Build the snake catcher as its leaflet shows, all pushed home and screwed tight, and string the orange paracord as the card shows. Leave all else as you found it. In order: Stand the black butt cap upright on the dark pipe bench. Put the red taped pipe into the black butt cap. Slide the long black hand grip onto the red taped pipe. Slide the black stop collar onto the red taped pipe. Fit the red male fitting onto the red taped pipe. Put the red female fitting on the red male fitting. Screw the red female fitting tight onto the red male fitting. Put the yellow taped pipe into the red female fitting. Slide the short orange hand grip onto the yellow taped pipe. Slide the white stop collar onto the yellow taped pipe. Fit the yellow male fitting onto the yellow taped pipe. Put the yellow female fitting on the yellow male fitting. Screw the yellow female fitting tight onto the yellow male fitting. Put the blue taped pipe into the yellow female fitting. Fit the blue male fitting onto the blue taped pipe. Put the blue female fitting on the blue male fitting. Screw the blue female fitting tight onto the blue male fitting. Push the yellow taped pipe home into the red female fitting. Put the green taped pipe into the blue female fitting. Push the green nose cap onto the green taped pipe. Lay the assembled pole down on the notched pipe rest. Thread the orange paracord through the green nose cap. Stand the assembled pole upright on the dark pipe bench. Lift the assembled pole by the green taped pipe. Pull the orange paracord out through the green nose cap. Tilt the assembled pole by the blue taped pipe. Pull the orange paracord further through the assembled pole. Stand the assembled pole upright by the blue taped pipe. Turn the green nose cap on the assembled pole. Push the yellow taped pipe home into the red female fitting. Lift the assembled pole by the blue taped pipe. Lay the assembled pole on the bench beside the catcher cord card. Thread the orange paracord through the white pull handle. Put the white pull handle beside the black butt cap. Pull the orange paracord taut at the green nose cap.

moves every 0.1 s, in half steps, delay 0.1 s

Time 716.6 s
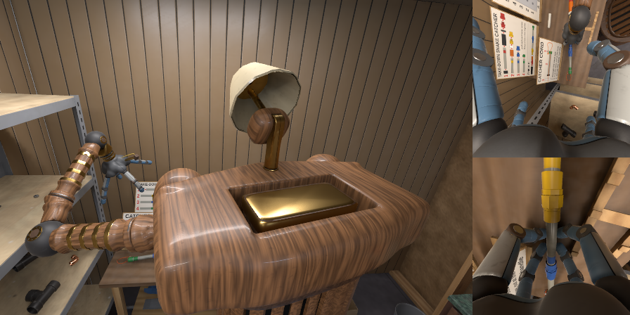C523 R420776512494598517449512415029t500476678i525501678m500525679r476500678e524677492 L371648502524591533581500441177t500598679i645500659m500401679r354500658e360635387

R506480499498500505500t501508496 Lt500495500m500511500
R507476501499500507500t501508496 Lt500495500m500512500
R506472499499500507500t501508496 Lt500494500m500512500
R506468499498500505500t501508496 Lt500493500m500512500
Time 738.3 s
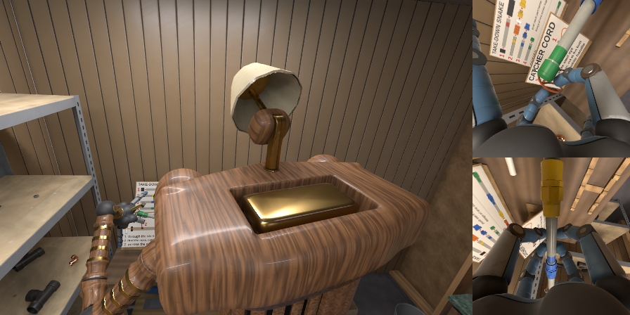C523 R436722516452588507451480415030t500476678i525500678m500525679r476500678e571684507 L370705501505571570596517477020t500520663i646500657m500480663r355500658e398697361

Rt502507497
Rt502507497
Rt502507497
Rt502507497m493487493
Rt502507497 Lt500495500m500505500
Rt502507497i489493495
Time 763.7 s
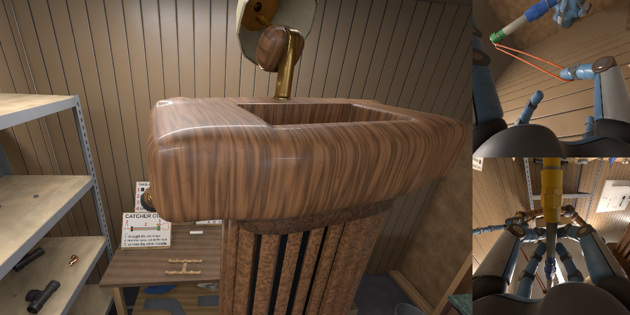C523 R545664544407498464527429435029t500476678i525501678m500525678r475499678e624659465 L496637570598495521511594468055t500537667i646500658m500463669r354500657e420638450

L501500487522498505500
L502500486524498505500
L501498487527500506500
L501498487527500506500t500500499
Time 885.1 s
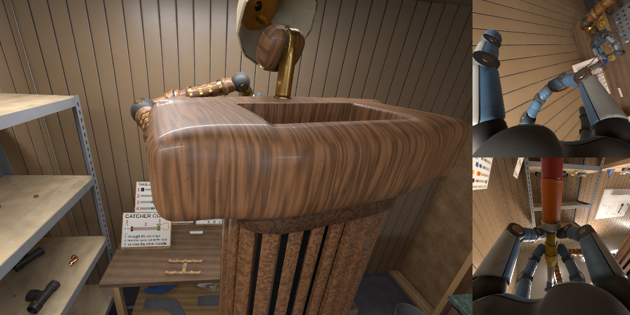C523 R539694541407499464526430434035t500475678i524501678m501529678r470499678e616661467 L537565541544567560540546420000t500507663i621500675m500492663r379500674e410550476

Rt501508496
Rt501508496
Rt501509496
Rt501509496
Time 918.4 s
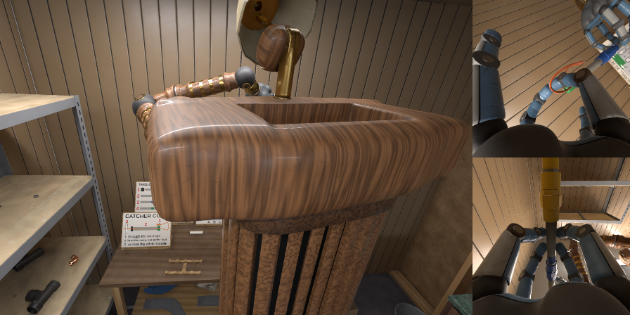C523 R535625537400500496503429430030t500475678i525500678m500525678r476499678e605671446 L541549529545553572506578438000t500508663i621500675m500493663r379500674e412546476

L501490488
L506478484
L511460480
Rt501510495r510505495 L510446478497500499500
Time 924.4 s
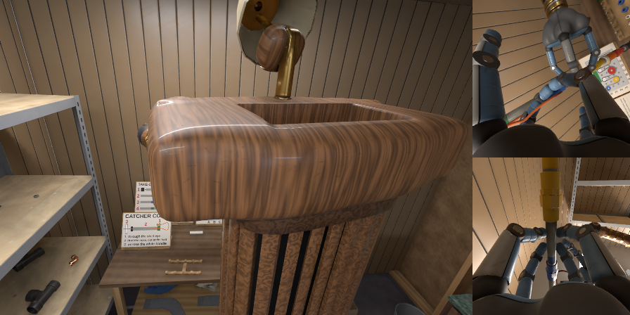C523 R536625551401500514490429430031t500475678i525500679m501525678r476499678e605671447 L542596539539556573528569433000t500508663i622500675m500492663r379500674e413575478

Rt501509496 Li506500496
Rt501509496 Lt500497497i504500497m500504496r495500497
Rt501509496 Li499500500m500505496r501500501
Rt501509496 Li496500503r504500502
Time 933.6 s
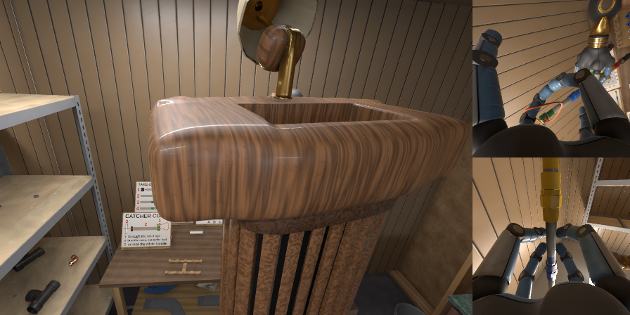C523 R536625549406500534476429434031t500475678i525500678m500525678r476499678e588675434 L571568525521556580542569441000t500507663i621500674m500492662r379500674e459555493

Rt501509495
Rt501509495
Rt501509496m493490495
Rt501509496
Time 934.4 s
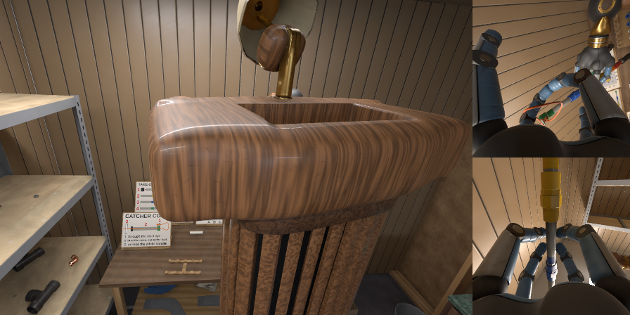C523 R536625549406500534476429434031t500475678i525500678m500525678r476499678e588675434 L571568525521556580542569441000t500507663i621500674m500492662r379500674e459555493

Rt501509495
Rt501509495
Rt501509495
Rt501509496
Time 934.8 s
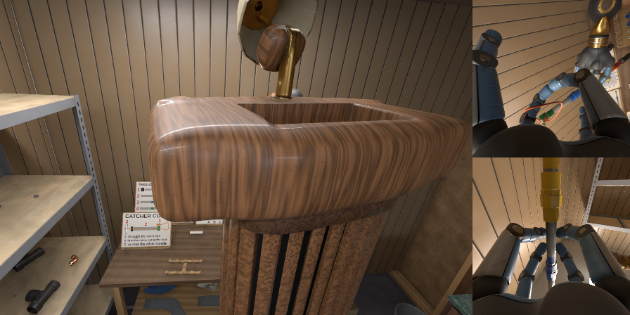C523 R536625549406500534476429434030t500475678i525500678m500525678r476499678e588675434 L571568525521556580542569441000t500507663i621500674m500492662r379500674e459555493

Rt501509496
Rt501509496
Rt501509496
Rt501509495
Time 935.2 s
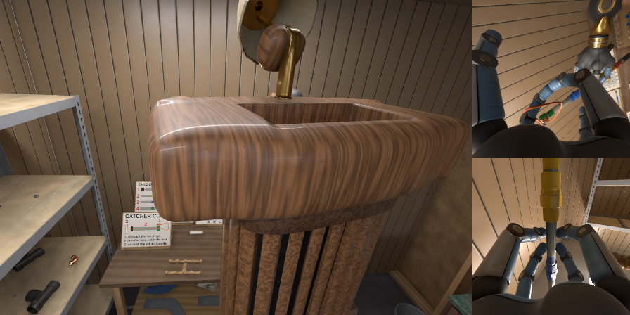C523 R536625549406500534476429434031t500475678i525500678m500525678r476499678e588675434 L571568525521556580542569441000t500507663i621500674m500492662r379500674e459555493

Rt501509495
Rt501509495
Rt501509496
Rt501509496
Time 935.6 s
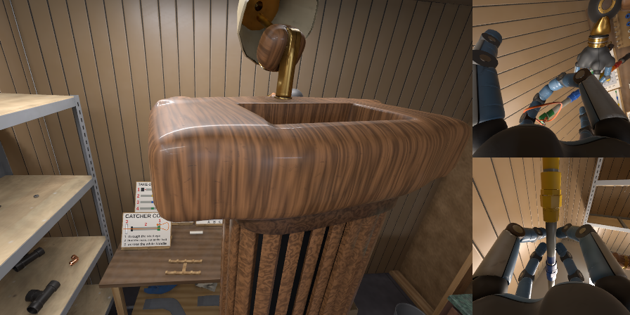C523 R536625549406500534476429434030t500475678i525500678m500525678r476499678e588675434 L571568525521556580542569441000t500507663i621500674m500492662r379500674e459555493

Rt501509496
Rt501509496 L494492492
R499496494500496500500t501509496 L486482484500504500500
R499496494500494500500t501509496 L473468475501508502500e462472493
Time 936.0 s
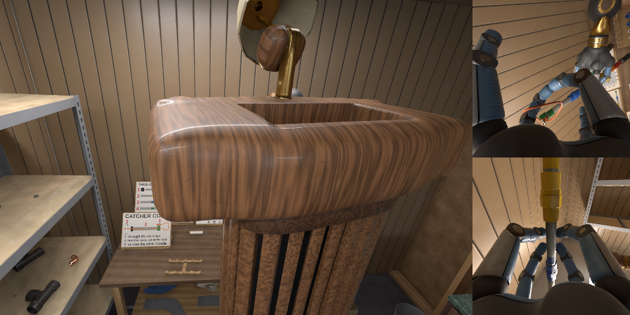C523 R536625549406500534476429434031t500475678i525500678m500525678r476499678e588675434 L571567524521556580542569441000t500507663i621500674m500492662r379500674e459555493

R498496495502492499500t501509495 L458452469501512502500e438442484
R498496495502490499500t501509495 L446440467501516502500e423452480
R498496495500488500500t501509495 L438434473499518503500e420476479
R499496494500488500500t501509496 L436434485499516503500e420490479
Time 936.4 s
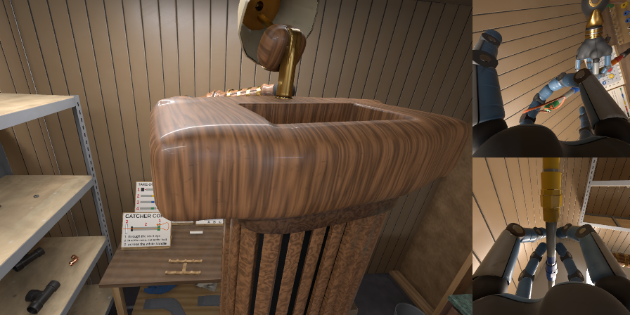C523 R537625549404500528480430432030t500475678i525500678m500525678r476499678e593675437 L563558519528555579536570438000t500507663i621500674m500492662r379500674e447546490

R500498496500490500500t501509496 L440436498501516502500e424498477
R500498496500490500500t501509496 L447442508501516502500e430502476
R501496493500492500500t501509496 L455446516501514502500
R500496491500492500500t501509496 L459448525501514502500
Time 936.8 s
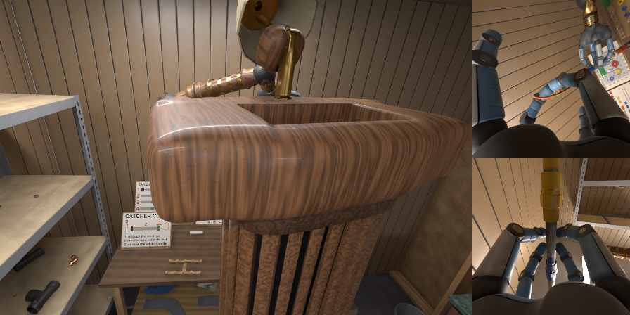C523 R536625548402500520485429431031t500475678i525500678m500525678r476499678e599673441 L550544519536556575527571435000t500507663i621500674m500492662r379500674e431544485

R500498491500492500500t501509495 L461452531501514502500
R499498494500494500500t501509495 L465458535501512502500
R498496495500496500500t501509496 L472464541501510502500
R498496495t501509496 L479468542503508501500e482508493
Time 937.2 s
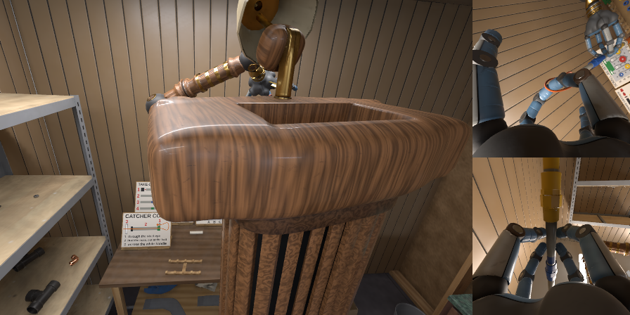C523 R537625547401500515489429430030t500475678i525500678m500525678r476499678e602672443 L542534526543556571518571432000t500507663i621500674m500492662r379500674e422545482

Rt501509496 L484474542503506501500e489502494
Rt501509495 L488478542503504501500e495502498
Rt501509496 L489482540503502501500
Rt501509496 L489488534503502501500
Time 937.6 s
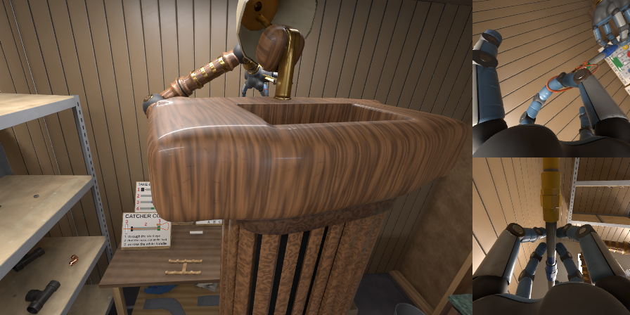C523 R537625547401500514490429430031t500475678i525500678m500525678r476499678e602672444 L539529537546556569513572432000t500507663i621500674m500492662r379500674e420545481

Rt501509496 L491494524503502501500
Rt501509495 L492494512
Rt501509495 L495496502
Rt501509495
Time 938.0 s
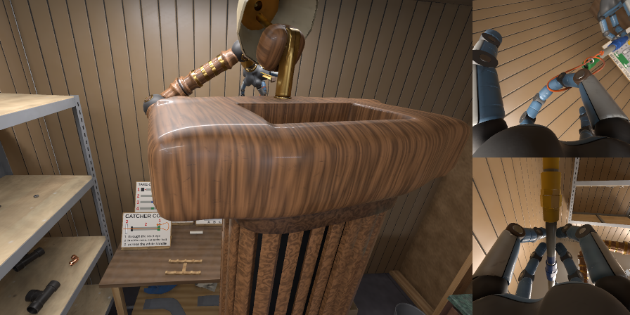C523 R537625547401500514490429430030t500475678i525500678m500525678r476499678e602672444 L538527544546556569512573433000t500507663i621500674m500492662r379500674e421546481

Rt501509496
Rt501509496
Rt501509496
Rt501509496
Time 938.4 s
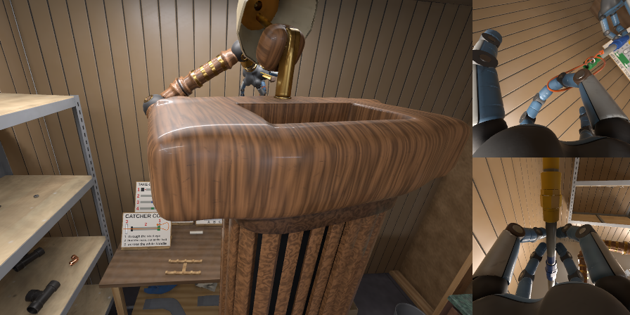C523 R537625547401500514490429430030t500475678i525500678m500525678r476499678e602672444 L537527544546556569512573433000t500507663i621500674m500492662r379500674e421546481

Rt501509496
Rt501509496
Rt501509495
Rt501509495
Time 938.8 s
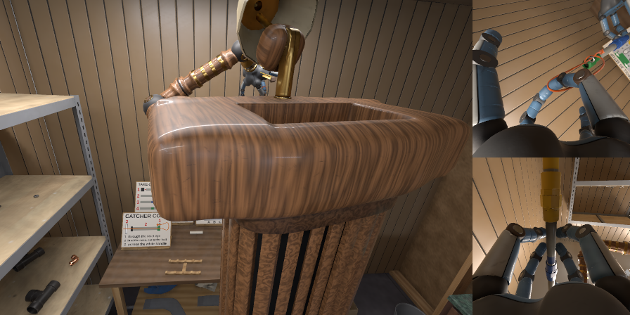C523 R537625547401500514490429430031t500475678i525500678m500525678r476499678e602672444 L537527544546556569512573433000t500507663i621500674m500492662r379500674e421546481

Rt501509495
Rt501509496
Rt501509496
Rt501509496r509507496
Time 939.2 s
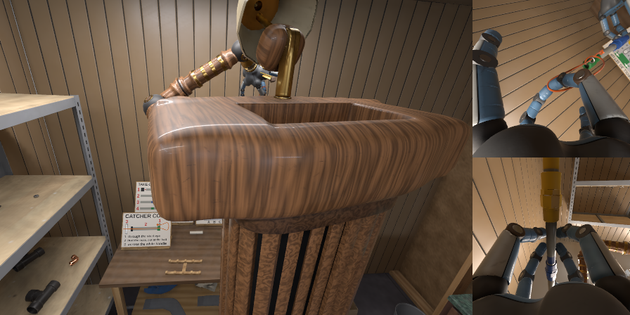C523 R537625547401500514490429430030t500475678i525500678m500525678r476499678e602672444 L537527544546556569512573433000t500507663i621500674m500492662r379500674e421546481

Rt501509496
Rt501509496
Rt501509495
Rt501509495r510507495
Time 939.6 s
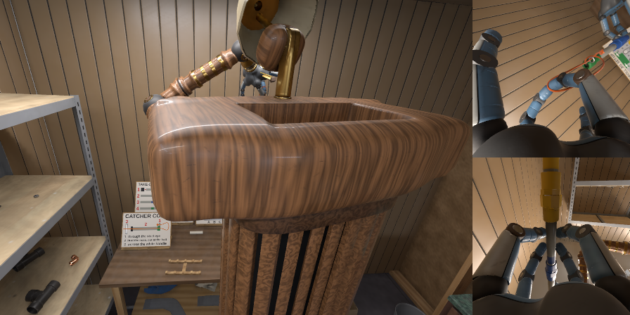C523 R537625547401500514490429430031t500475678i525500678m500525678r475499678e602672444 L537527544546556569512573433000t500507663i621500674m500492662r379500674e421546481

Rt501509495
Rt501509496
Rt501509496
Rt501509496
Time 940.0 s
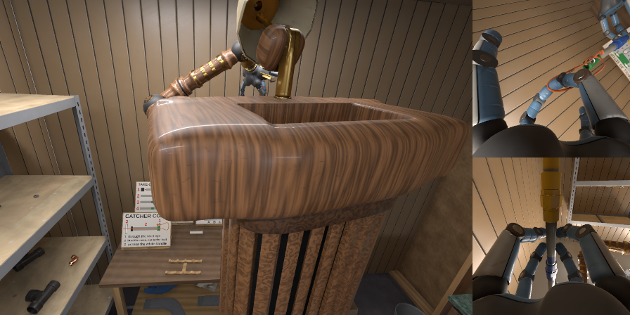C523 R537625547401500514490429430030t500475678i525500678m500525678r476499678e602672444 L537527544546556569512573433000t500507663i621500674m500492662r379500674e421546481

Rt501509495
Rt501509495
Rt501509495
Rt501509496
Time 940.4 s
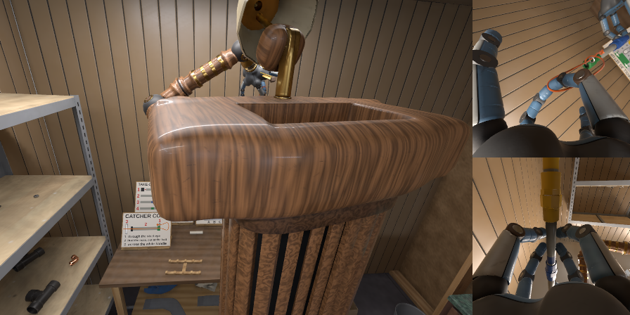C523 R537625547401500514490429430030t500475678i525500678m500525678r476499678e602672444 L537527544546556569512573433000t500507663i621500674m500492662r379500674e421546481

Rt501509496
Rt501509496
Rt501509496
Rt501509496
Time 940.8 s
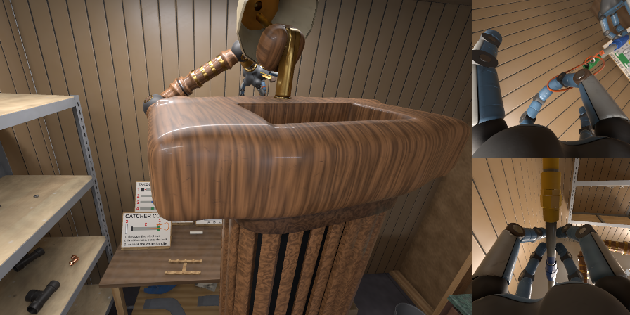C523 R537625547401500514490429430031t500475678i525500678m500525678r476499678e602672444 L537527544546556569512573433000t500507663i621500674m500492662r379500674e421546481

Rt501509496
Rt501509495
Rt501509495
Rt501509495
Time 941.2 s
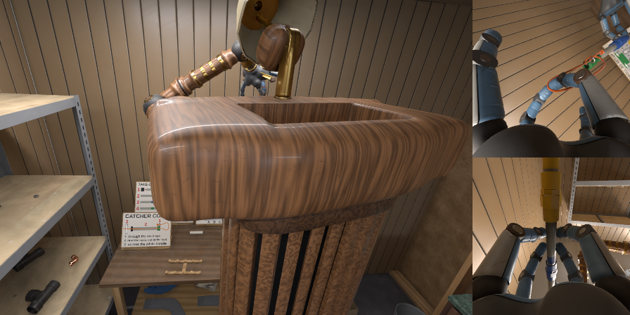C523 R537625547401500514490429430031t500475678i525500678m500525678r476499678e602672444 L537527544546556569512573433000t500507663i621500674m500492662r379500674e421546481

Rt501509496
Rt501509496
Rt501509496
Rt501509496
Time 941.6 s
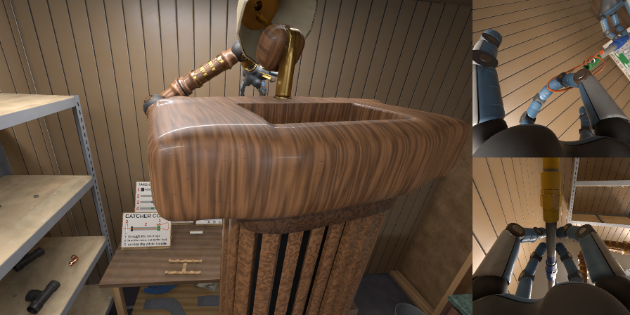C523 R537625547401500514490429430031t500475678i525500678m500525678r476499678e602672444 L537527544546556569512573433000t500507663i621500674m500492662r379500674e421546481

Rt501509496
Rt501509495
Rt501509495
Rt501509495
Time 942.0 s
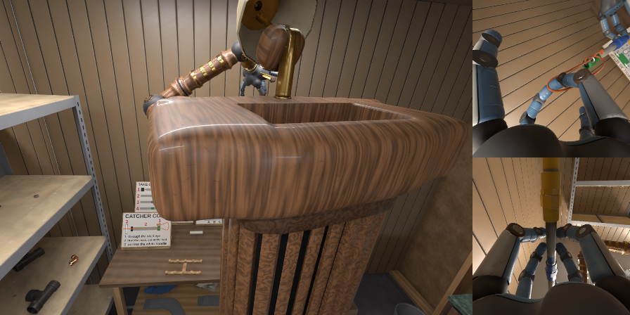C523 R537625547401500514490429430031t500475678i525500678m500525678r476499678e602672444 L537527544546556569512573433000t500507663i621500674m500492662r379500674e421546481

Rt501509496
Rt501509496
Rt501509496
Rt501509496
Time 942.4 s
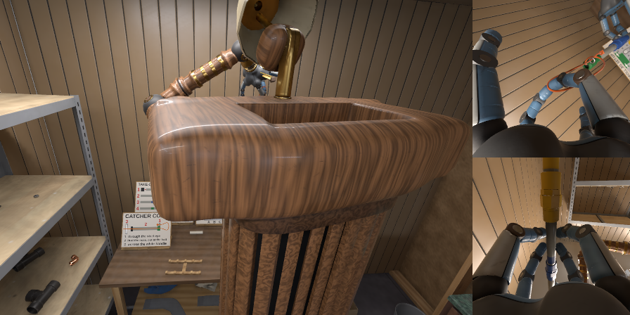C523 R537625547401500514490429430031t500475678i525500678m500525678r476499678e602672444 L537527544546556569512573433000t500507663i621500674m500492662r379500674e421546481

Rt501509496
Rt501509495
Rt501509495
Rt501509495 L502500484
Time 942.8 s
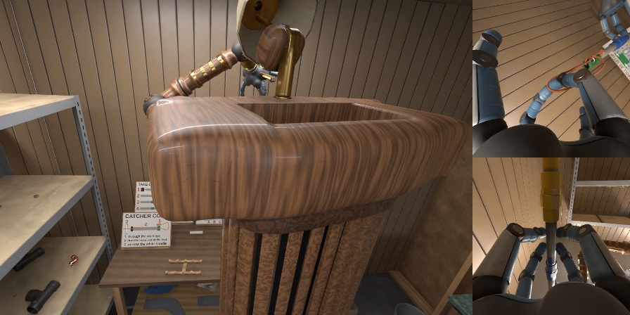C523 R537625547401500514490429430031t500475678i525500678m500525678r476499678e602672444 L537527544546556569512573433000t500507663i621500674m500492662r379500674e421546481

R498498496t501509496 L507504466
R499498498503498501500t501509496 L512516444500498500500
R499496498t501509496 L519532424499496498500e497504499
R499496498500500500500t501509496 L523548420498496496500
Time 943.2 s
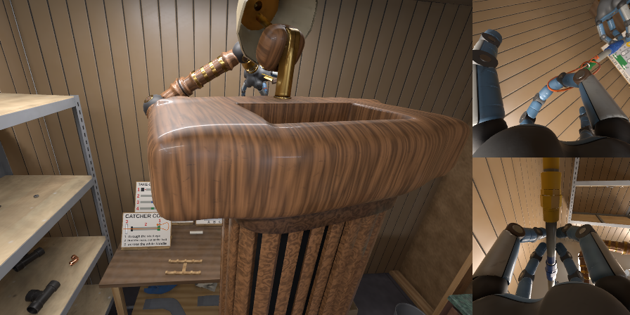C523 R537625547401500514490429430030t500475678i525500678m500525678r476499678e603672444 L539529538546556569512573433000t500507663i621500674m500492662r379500674e421546482

R497496499t501509496 L524564426
R496496502t501509495 L521576440497496499500
R497498503t501509495 L517584455497494499500e505534506
R499498503500502500500t501509496 L514590472497494499500e502542505
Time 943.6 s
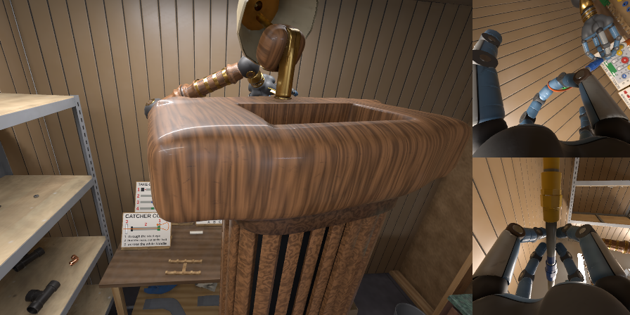C523 R537624548401500513490429430030t500475678i525500678m500525678r476499678e604672445 L544543522545555570516572433000t500507663i621500674m500492662r379500674e422551483

Rt501509496 L510594483497494499500e500552504
R497496497t501509496 L506590495497492497500e502556504
R497496497500502500500t501509495e508500508 L501582508499492498500e501556502
R498496496500504500500t501509496e498496496 L503570516499490498500e503550501
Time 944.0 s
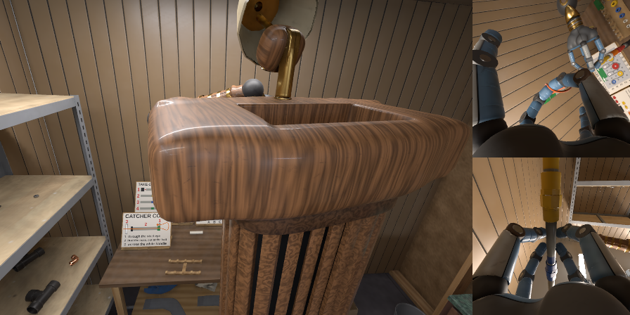C523 R537625549401500514490429430031t500475678i525500678m500525678r476499678e604672446 L547563520542556572521571433000t500507663i621500674m500492662r379500674e423561484

R500498496501506502500t501509496 L503556523497488497500e511542504
R498498495501506502500t501509496 L507546525496486495500e516536506
R498496495500508500500t501509495 L509540529498484495500e523528507
R498496495500508500500t501509495 L509530529498482495500e524520509
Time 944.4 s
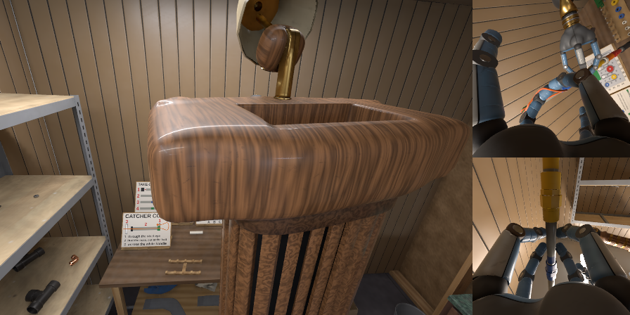C523 R537625549402500519487429431030t500475678i525500678m500525678r476499678e601673442 L549578526536556575531569434000t500507663i621500674m500492662r379500674e427572485

R499498494500508500500t501509495 L511520524498484496500e526512510
R499496494502508499500t501509496 L514508516501486497500e529502511
R497496493502510499500t501509496 L517494508502488499500
R497496493500512500500t501509496 L521486502500488500500
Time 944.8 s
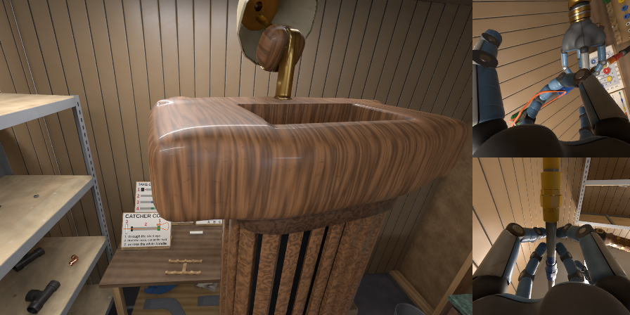C523 R537625549403500524483429431030t500475678i525500678m500525678r476499678e597674440 L551582532529556578539567437000t500507663i621500674m500492662r379500674e432573487

R497496493500512500500t501509496 L525478498500488500500
R498496495500510500500t501509495 L524476496500490500500
R498498495500506500500t501509496m493491496 L523472497502494499500
Rt501509496 L519466494503496501500e527472507
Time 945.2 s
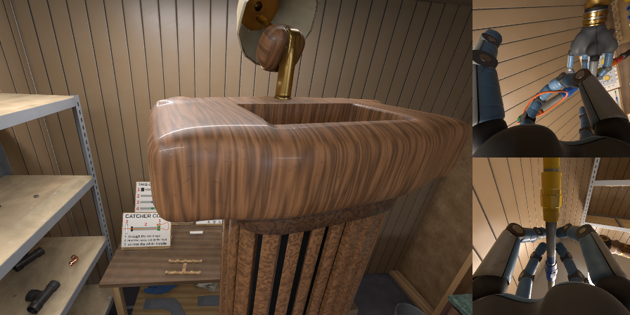C523 R537624549405500533477429433030t500475678i525500678m500525678r476499678e590675435 L556579533522556580544567440000t500507663i621500674m500492662r379500674e442569491

R498498496500502500500t501509496e503498501 L517460488501500502500e522468505
R498496496t501509496e507502506 L514454487501502502500e519470504
Rt501509496 L512450488502502504500e517470503
Rt501509495 L509450490502502504500e516466502
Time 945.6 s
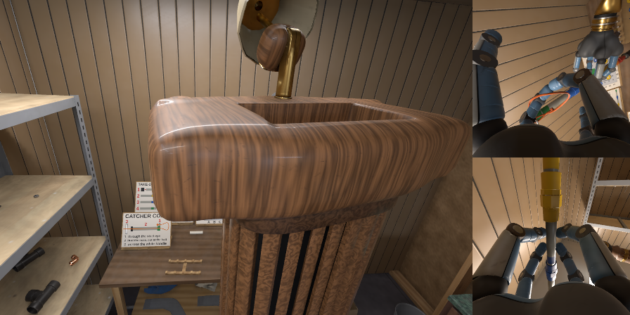C523 R537625549406500534476429434031t500475678i525500678m500525678r476499678e588675434 L560571532521556580544568441000t500507663i621500674m500492662r379500674e448562492

Rt501509495 L506462493501502502500
Rt501509495 L502478495
Rt501509496 L498492495
Rt501509496
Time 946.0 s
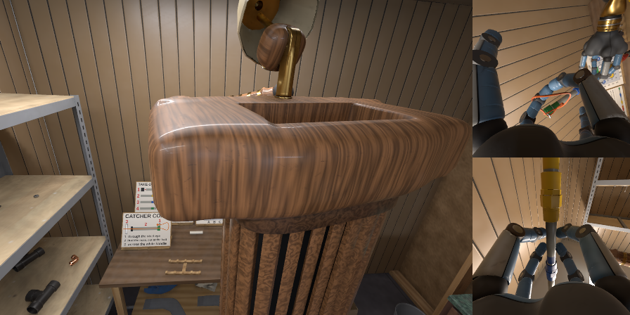C523 R537625549406500534476429434030t500475678i525500678m500525678r476499678e588675434 L562563531521556580542569441000t500507663i621500674m500492662r379500674e451557492

Rt501509496
Rt501509496
Rt501509496
Rt501509495
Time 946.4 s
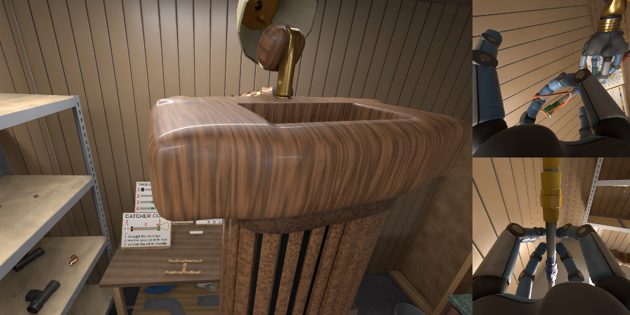C523 R536625549406500534476429434031t500475678i525500678m500525678r476499678e588675434 L562563531521556580542569441000t500507663i621500674m500492662r379500674e451557492

Rt501509495
Rt501509495
Rt501509496
Rt501509496
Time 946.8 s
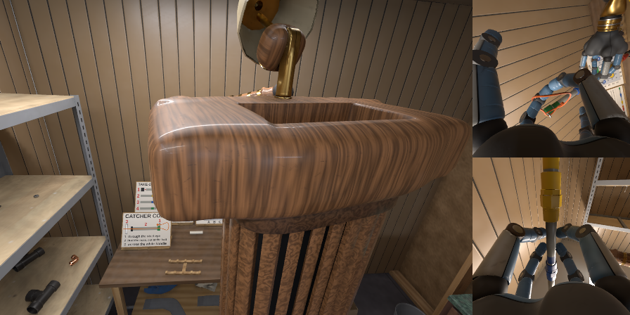C523 R537625549406500534476429434030t500475678i525500678m500525678r476499678e588675434 L562563531521556580542569441000t500507663i621500674m500492662r379500674e451557492

Rt501509496
Rt501509496
Rt501509496
Rt501509496
